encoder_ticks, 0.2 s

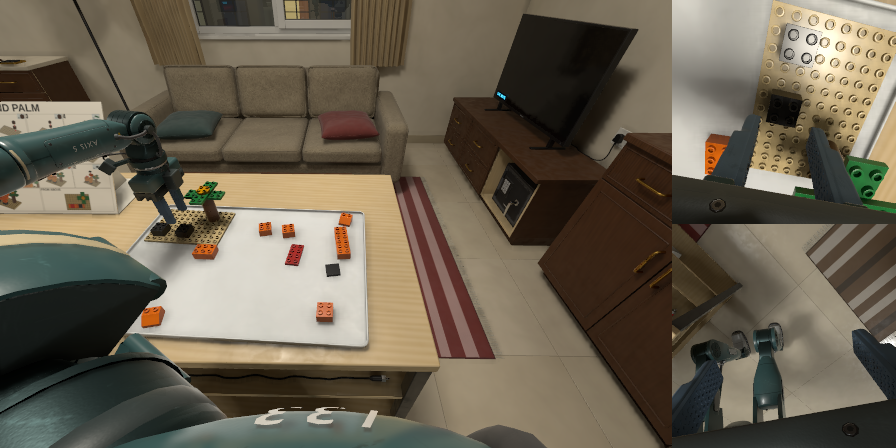R joints -21 134 30 112 -51 77 -143, 391 -279 274, 0 0 -100, 0 -100 0, 110. L joints 77 91 -85 74 -87 82 -81, 343 644 81, 1 -1 -100, 90 44 0, 40. Torso joints 357. Base. Head 31 41. Camera 101 43 493, 65 39 -66, 51 -86 0
1812,3578,2385,3318,1471,2927,419,110,2924,3086,1076,2894,1060,2977,1124,40,357,0,0,2048,2401,2515

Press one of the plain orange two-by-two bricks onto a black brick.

1812,3577,2385,3318,1470,2927,419,110,2956,3101,1129,2941,1038,3062,1159,40,357,0,0,2048,2399,2515
